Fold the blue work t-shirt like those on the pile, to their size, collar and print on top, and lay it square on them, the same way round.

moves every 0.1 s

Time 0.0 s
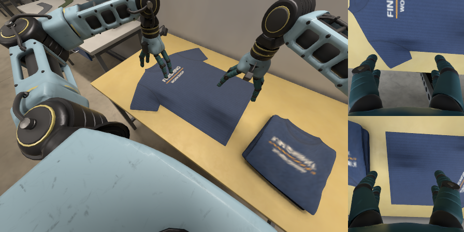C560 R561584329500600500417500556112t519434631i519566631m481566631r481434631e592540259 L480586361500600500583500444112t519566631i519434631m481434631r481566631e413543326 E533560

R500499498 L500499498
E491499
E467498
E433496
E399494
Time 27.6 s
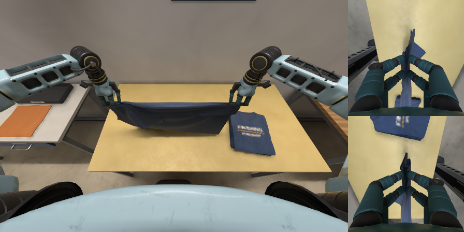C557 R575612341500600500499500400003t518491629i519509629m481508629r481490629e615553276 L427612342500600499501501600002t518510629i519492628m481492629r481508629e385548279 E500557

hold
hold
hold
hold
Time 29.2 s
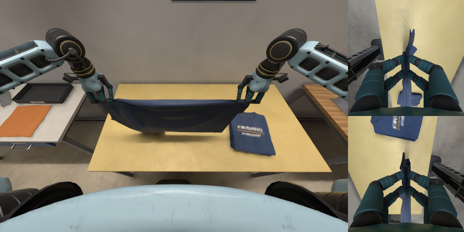C557 R575595332500600500499500400003t518490629i519509629m481508629r481490629e619550270 L427595333500600500501500600002t518510629i519492628m481492629r481508629e381545272 E500557

R500473477 L499473477
R500474476 L500474475
R500475475 L500475475
R500477474 L500477474500500500500
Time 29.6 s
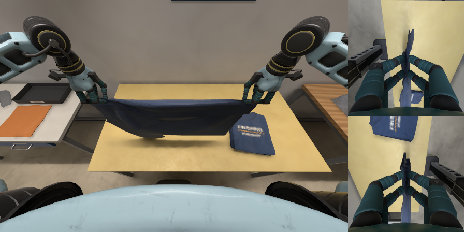C557 R575587324500600500499500400003t518490629i519509629m481508629r481490629e621548266 L427587325500600500501500600002t518510629i519492628m481492629r481508629e378543267 E500557

R500479473 L500479473
R501481472 L500481472
R500483472 L500483472
R500485472 L500485472
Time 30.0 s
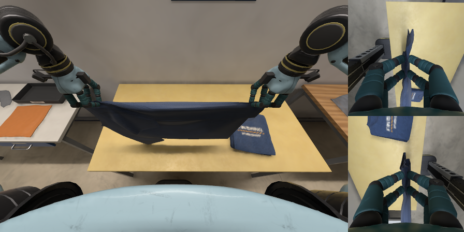C557 R575581316500600500499500400003t518490629i519509629m481508629r481490630e623547260 L427581317500600501501499600002t519510629i519492628m481492629r481508629e376543262 E500557

R500487473 L500487473
R500489474 L500489474
R500491475 L499491475
R500493476 L500492476
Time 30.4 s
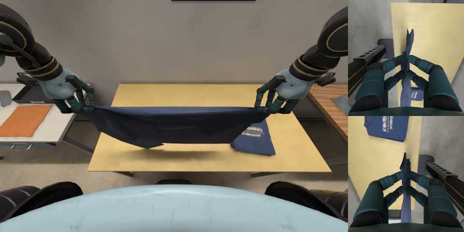C557 R575577308500600500499500400003t518490629i519509629m481508629r481490630e624546255 L427577309500600501501499600002t519510629i519492628m481492629r481508629e374543257 E500557

R500494477 L500494477
R500495480500500499500 L500495480
R500496482 L500496482
R500497485 L500497485
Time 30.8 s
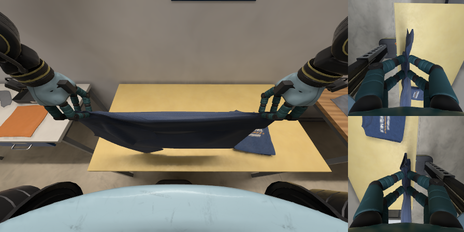C557 R575576302501600501499501400003t518490629i519509629m481508629r481490630e625546251 L427576302500600500501500600002t519510629i519492628m481492629r481508629e373544253 E500557

R500498488 L500498487
R500499491
hold
hold
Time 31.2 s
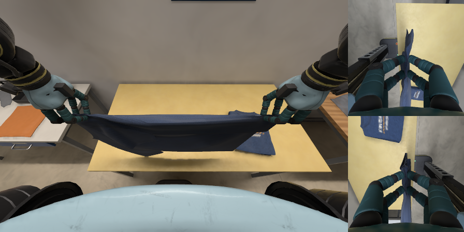C557 R575576299501600500499500400003t518490629i519509629m481508629r481490630e626546249 L427575300500600500501500600002t519510629i519492628m481492629r481508629e373545251 E500557

hold
hold
R500499499
hold
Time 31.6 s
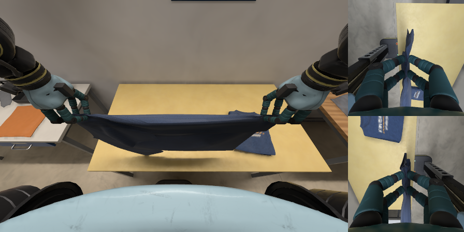C557 R575576299501600500499500400003t518490629i519509629m481508629r481490630e626546249 L427576300500600500501500600002t519510629i519492628m481492629r481508629e373545251 E500557

hold
hold
hold
hold
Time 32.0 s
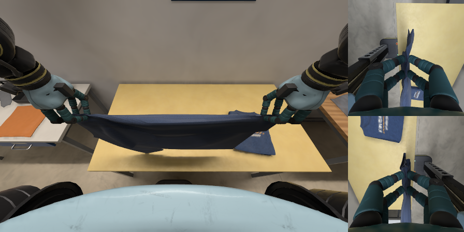C557 R575575299501600500499500400003t518490629i519509629m481508629r481490630e626546249 L427576300500600500501500600002t519510629i519492628m481492629r481508629e373545251 E500557

hold
hold
hold
hold
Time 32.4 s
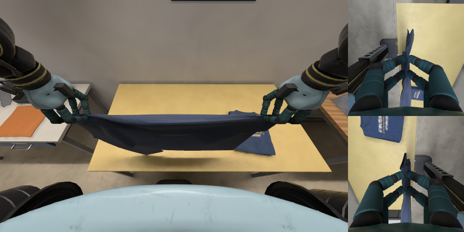C557 R575575299501600500499500400003t518490629i519509629m481508629r481490630e626546249 L427576300500600500501500600002t519510629i519492628m481492629r481508629e373545251 E500557

hold
hold
hold
hold
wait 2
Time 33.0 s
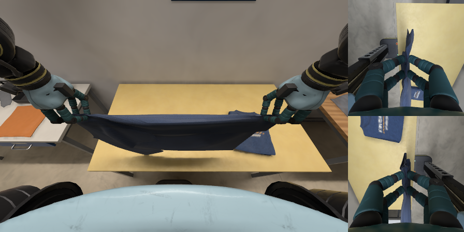C557 R575575299501600500499500400003t518490629i519509629m481508629r481490630e626546249 L427576300500600500501500600002t519510629i519492628m481492629r481508629e373545251 E500557

hold
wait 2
R500501501 L500501501
R500503503 L499503503
R500505506 L499505506
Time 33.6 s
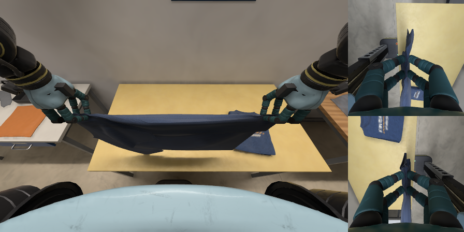C557 R575576300501600500499500400003t518490629i519509629m481508629r481490630e626546249 L427576301500600500501500600002t519510629i519492628m481492629r481508629e373545252 E500557

R500507508 L500507507
R500508509 L500508509
R500508509 L500508510
R500509510 L500509511
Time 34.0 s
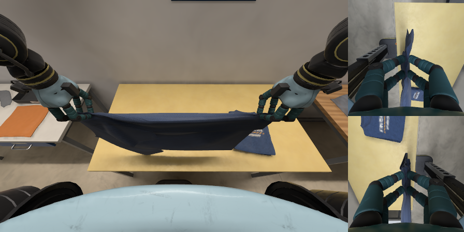C557 R575578302501600500499500400003t518490629i519509629m481508629r481490630e626547251 L427578303500600500501500600002t519510629i519492628m481492629r481508629e373545253 E500557

R500509511 L500509511
R500510513 L500511512
R500511513 L500511513
R500512515 L500512514
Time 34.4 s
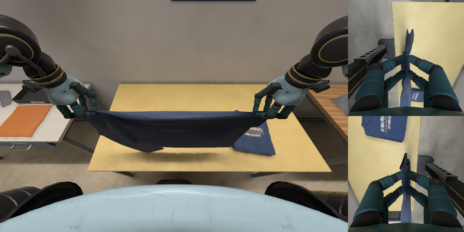C557 R575582307501600500499500400003t518490629i519509629m481508629r481490630e625547254 L427582308500600500501500600002t519510629i519492628m481492629r481508629e374545256 E500557

R500513515 L500513515e503497509
R501514516 L499514516
R500515516e496499510 L500514517
R500515518 L499515518
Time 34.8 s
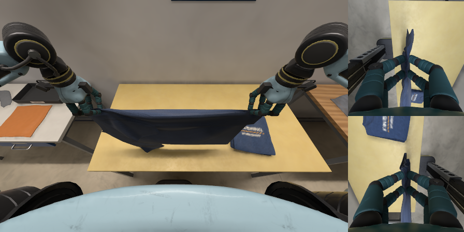C557 R575586312501600500500500400003t518490629i519509629m481508629r481490630e624548257 L427586313500600499501501600002t519510629i519492628m481492629r481508629e375544259 E500557

R500516518 L500516518
R500517519 L500517519
R500518519500500501500 L500518519
R500518520 L500518520
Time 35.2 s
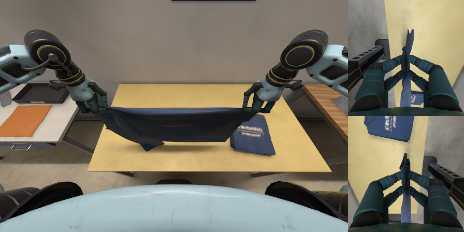C557 R575593320501600499499499400003t518490629i519509629m481508629r481490630e623548261 L427593320500600499501501600002t519510629i519492628m481492629r481508629e376545263 E500557

R500519521 L500519521
R500519521 L500519521
R500520521 L499520521
R500521522 L499521522
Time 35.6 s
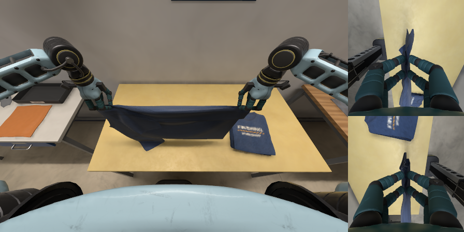C557 R575599327500600499500499400003t518490629i519509629m481508629r481490630e621550266 L427599328500600499501501600002t519510629i519492628m481492629r481508629e378546268 E500557

R500521522 L499521522
R500522522 L500521523
R500522522 L500522523
R500522522 L500522523
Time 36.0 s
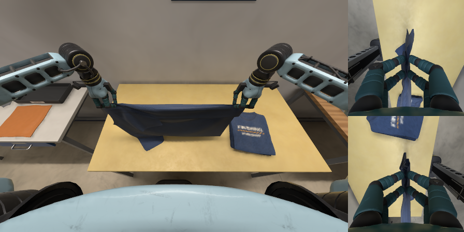C557 R575607335500600499499499400003t518490629i519509629m481508629r481490630e618552271 L427607336500600499501501600002t519510629i519492628m481492629r481508629e382547274 E500557

R500522523 L500522522
R500522522 L500522522e513503518
R500522522 L500522522
R500522522e487505517 L500522522
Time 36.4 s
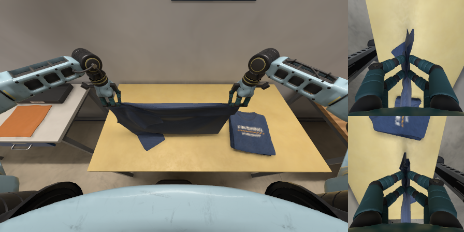C557 R575614342500600499499499400003t518491629i519509629m481508629r481490630e614555277 L427614343500600499501501600002t519510629i519492628m481492629r481508629e386549279 E500557

R500522522 L500522522
R500521522 L500522521
R500521521 L500521521
R500521520 L500520520
